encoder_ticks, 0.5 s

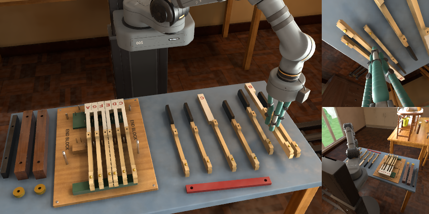R joints -30 -10 51 83 -14 54 26, 530 359 56, 0 0 -100, 1 -100 0, 20. Torso joints 717. Base. Camera 1219 -151 840, -72 14 -67, 19 98 0
1706,1933,2625,2996,1883,2658,2342,20,717,0,0,2048

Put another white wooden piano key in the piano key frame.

1775,1936,2464,3144,1877,2677,2265,12,717,0,0,2048
